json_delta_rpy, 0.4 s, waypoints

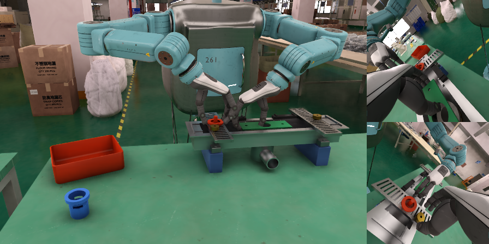R 497 -169 159, 1 5 -100, 18 98 5, 41, tips 15 19 124, 21 75 125, 4 75 125. L 475 -47 117, -1 -3 -100, 18 98 -3, 52, tips 15 -13 125, 21 -80 125, 4 -80 125. Base. Camera 1185 -457 438, -90 26 -36, 28 96 -1

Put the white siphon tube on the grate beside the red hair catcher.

{"right": {"position": {"x": -0.8, "y": 1.2, "z": 0.1}, "grip": 0.62, "thumb": {"thumb_x": 0.0, "thumb_y": -9.4, "thumb_z": -0.1}, "index": {"index_x": 0.0, "index_y": 9.0, "index_z": -0.1}, "middle": {"middle_x": -0.5, "middle_y": 9.0, "middle_z": -0.1}}, "left": {"position": {"x": 2.3, "y": 14.8, "z": 39.8}, "rotation": {"roll": 0.1, "pitch": 0.1, "yaw": -0.1}, "grip": 0.38, "thumb": {"thumb_x": 1.0, "thumb_y": -20.9, "thumb_z": -3.0}, "index": {"index_x": -0.9, "index_y": 11.9, "index_z": -1.2}, "middle": {"middle_x": 0.2, "middle_y": 7.6, "middle_z": -1.3}}}
